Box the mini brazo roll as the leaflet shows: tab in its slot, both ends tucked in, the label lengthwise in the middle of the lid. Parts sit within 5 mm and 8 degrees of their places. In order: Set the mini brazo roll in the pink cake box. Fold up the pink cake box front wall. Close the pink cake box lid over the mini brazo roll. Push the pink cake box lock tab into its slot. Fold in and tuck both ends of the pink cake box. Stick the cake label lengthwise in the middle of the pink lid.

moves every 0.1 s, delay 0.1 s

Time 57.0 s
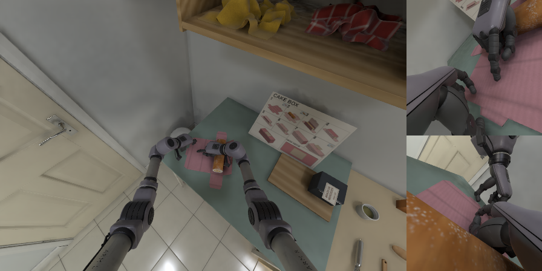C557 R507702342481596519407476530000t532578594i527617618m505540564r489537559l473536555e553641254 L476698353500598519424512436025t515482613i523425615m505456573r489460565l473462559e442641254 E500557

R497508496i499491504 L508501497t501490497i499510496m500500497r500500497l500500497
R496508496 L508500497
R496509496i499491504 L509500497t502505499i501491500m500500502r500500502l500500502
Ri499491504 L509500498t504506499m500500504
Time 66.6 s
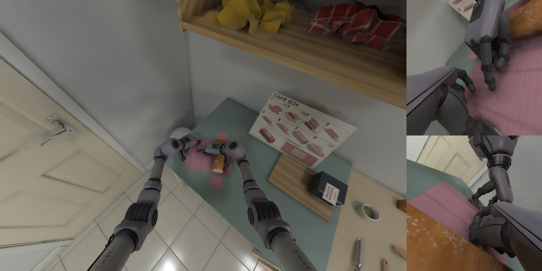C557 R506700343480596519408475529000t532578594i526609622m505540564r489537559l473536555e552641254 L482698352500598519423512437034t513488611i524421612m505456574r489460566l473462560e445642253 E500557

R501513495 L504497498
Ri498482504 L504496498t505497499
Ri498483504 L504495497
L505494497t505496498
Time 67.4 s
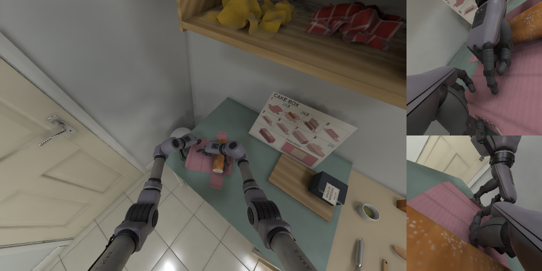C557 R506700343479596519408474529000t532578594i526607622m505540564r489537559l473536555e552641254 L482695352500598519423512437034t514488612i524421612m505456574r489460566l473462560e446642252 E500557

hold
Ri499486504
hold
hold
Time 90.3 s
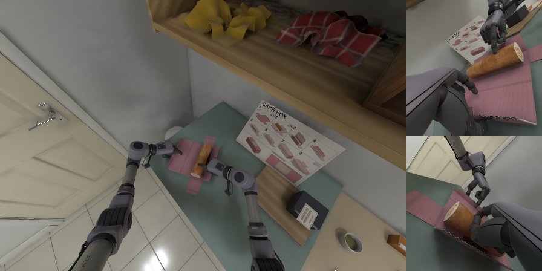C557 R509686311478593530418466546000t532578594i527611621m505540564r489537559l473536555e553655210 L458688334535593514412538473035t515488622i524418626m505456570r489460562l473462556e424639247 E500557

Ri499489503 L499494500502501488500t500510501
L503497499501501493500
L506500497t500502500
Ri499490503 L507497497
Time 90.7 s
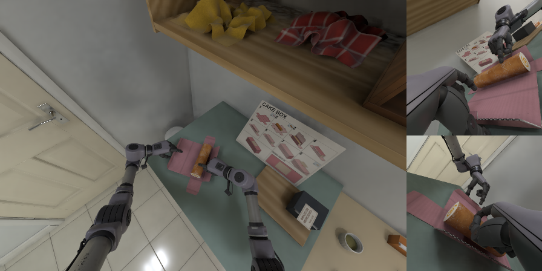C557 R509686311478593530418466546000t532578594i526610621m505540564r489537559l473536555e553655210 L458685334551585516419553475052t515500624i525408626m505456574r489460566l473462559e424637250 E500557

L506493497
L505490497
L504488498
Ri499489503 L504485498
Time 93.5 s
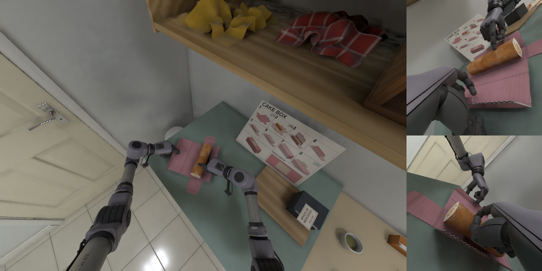C557 R509686311478593530418466546000t532578594i526610621m505540564r489537559l473536555e553655210 L455690335532594513410534472019t516477612i523430613m505456572r489460564l473462558e423637249 E500557

Lt500507497i501493498m500500503r500500502l500500502
Lt499505500i500496500
Ri499488504 Li500495501
hold
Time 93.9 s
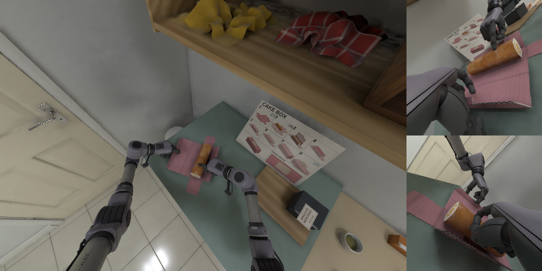C557 R509686311478593530418466546000t532578594i526611621m505540564r489537559l473536555e553655210 L455690335532594513410534472028t516483610i524424611m505456574r489460566l473462559e423637249 E500557

hold
L503503498t500501500
L507506496
L511506495
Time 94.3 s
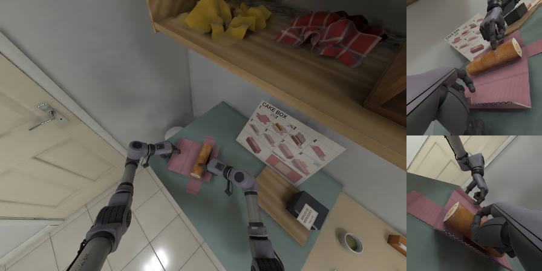C557 R509686311478593530418466546000t532578594i526610622m505540564r489537559l473536555e553655210 L456691335532594513410534472033t515487611i524421612m505456574r489460566l473462559e423638249 E500557

L513503495
Ri499489503 L512497496
L509491496
Ri499488503 L506485497
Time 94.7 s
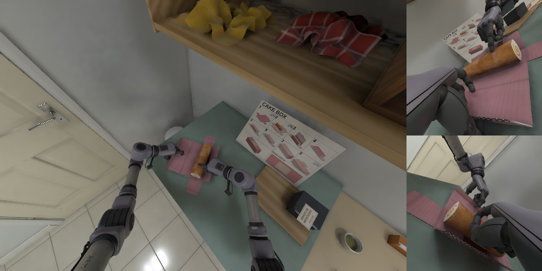C557 R509686311478593530418466546000t532578594i526610621m505540564r489537559l473536555e553655210 L460691333531594514410534472034t514487611i524421612m505456574r489460566l473462559e426640247 E500557

Ri499489503 L506482497
L508479496t502499500
L510478496
L509480496t502498500
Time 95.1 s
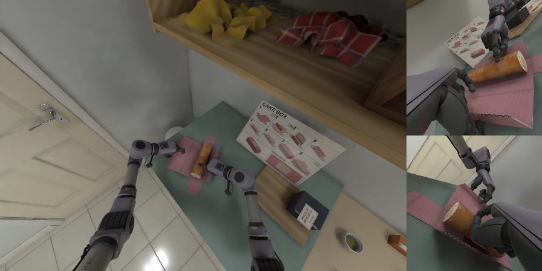C557 R508686311478593530418466546000t532578594i526610621m505540564r489537559l473536555e553655210 L463682332531594514410534472034t514488611i524421612m505456574r489460566l473462559e426641244 E500557

L508484497t502498500
Ri499490503 L505492497t502498500
hold
hold
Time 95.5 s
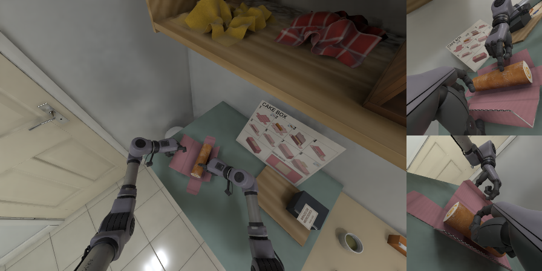C557 R509686311478593530418466546000t532578594i526610621m505540564r489537559l473536555e553655210 L465676331531594514410534472033t515487611i524421612m505456574r489460566l473462559e426642243 E500557

hold
L505496498
L509490496500500500500
L515483494
L519480493
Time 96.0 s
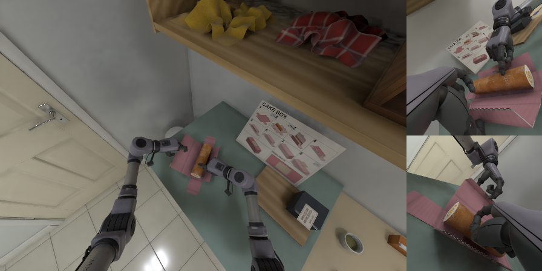C557 R509686311478593530418466546000t532578594i526610621m505540564r489537559l473536555e553655210 L468673331531594514410534473033t515487611i524421612m505456574r489460566l473462559e427642243 E500557

L523480492t502499500
L524482491t501499500i500502498
Ri499490504 L519487492499499495500t501496500i500504500m500500499
L512493494498497490500t500495500i500505500m500500498r500500498l500500498
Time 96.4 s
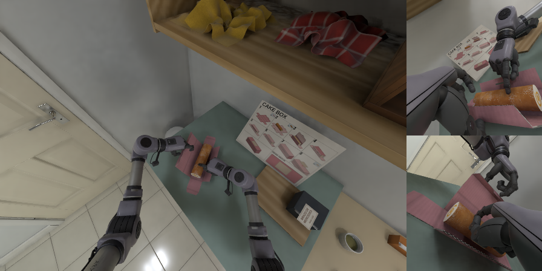C557 R509686311478593530418466546000t532578594i526610621m505540564r489537559l473536555e553655210 L477664327532594514410535472032t516487611i524422611m505456574r489460566l473462559e431644241 E500557

L505498496497496486500t500495499i500504499m500500497
Ri499490503 L502501498497495484500i500502499r500500498l500500498
Ri499491503 L499502499497494483500t501495497i500503498m500500498
L499503499497494482500t501495497i500503498r500499498l500500499
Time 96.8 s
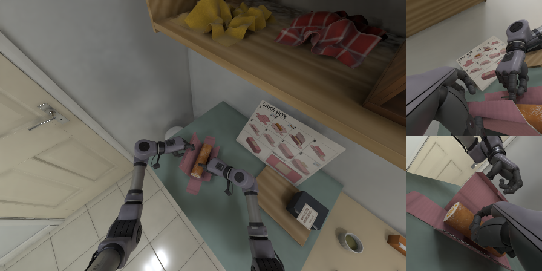C557 R509686311478593530418466546000t532578594i526610622m505540564r489537559l473536555e553655210 L480663326550586512422551465025t515482610i523427610m505456571r489460564l473462557e432646238 E500557

Ri499490503 L499503498497494482500t501493498i500506498m500500498
Ri499490503 L499503498497494482500t500494499l500499499
L499503498497493482500t500494499i500505499r500500499l500499499
L500503499497493483500t500495499i500504499m500500499r500500499l500499499
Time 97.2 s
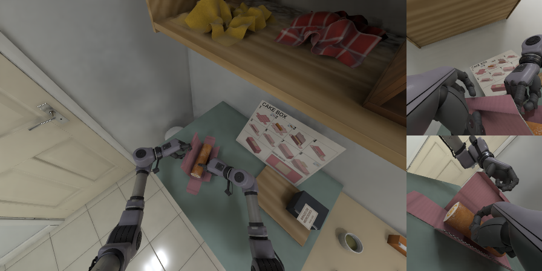C557 R509686311478593530418466546000t532578594i526611621m505540564r489537559l473536555e553655210 L480663326571569514442568456016t516475607i523433608m505456569r489459562l473462556e432648234 E500557

Ri499490503 L501503498497494483500t500498500i500502500l500500499
Ri499489503 L501503498497495484500t500499501i500501501
L503503497497498491500t500498500i500502500
L506503497496501499500t501496500i500504500
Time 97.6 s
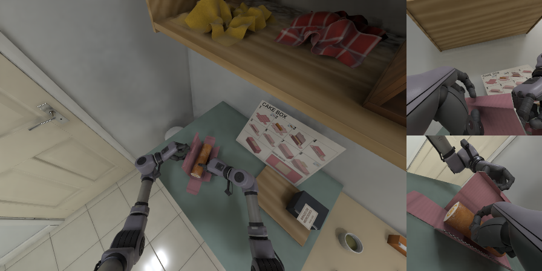C557 R509686311478593530418466546000t532578594i526610621m505540564r489537559l473536555e553655210 L481663325584552517463577448010t515472607i523436608m505456569r489459561l473461555e435650230 E500557

L510502497495505507500t501495499i500505499m500500499r500500499
L512501497496507513500t500502502i500498502m500500506r500501505l500501505
L512501497496508514500m500500506l500501504
L510502496496507512500i500496503l500501503
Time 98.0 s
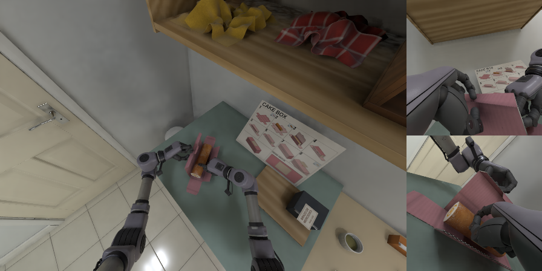C557 R509686311478593530418466546000t532578594i526610621m505540564r489537559l473536555e553655210 L485664324578563508450569447007t516469608i522438608m505457572r489460564l473462558e436650231 E500557

L506503497498504507500i500498502l500500501
Li500499502
hold
hold
R504499498 L503503498499501502500
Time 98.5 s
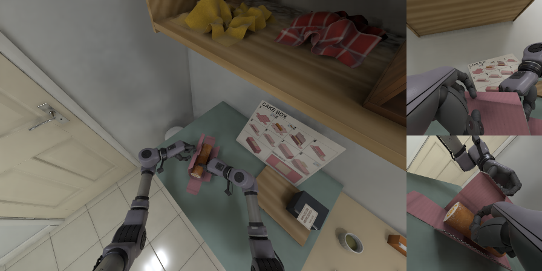C557 R509686311478593530418466546000t532578594i526610621m505540564r489537559l473536555e553655210 L486664323572569502442563448012t515472609i523434610m505456574r489460566l473462560e436649234 E500557

R509492498 L507503497499502505500i500501501
R519490496502497497500 L510502497499503506500
R530491494506493497500i500494502 L511503497498503506500i500502501
R536492493508491498500i501507498 L513504496498504508500i500503501
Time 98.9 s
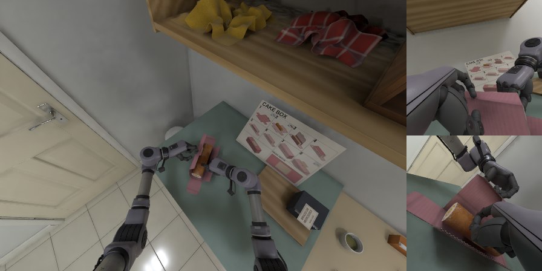C557 R513683310480593530416467544000t532578594i525601624m505540564r489537559l473536555e557655210 L488664322568573500437559450012t515472609i523434610m505456574r489460566l473462560e437648235 E500557

R538493492508490498500i501510497 L515504495498504510500i500503500
R538494492509490499500 L516503495497505512500
R535494492508491499500 L515505495497505513500i500502499
R526496494506493499500 L512505496497505514500
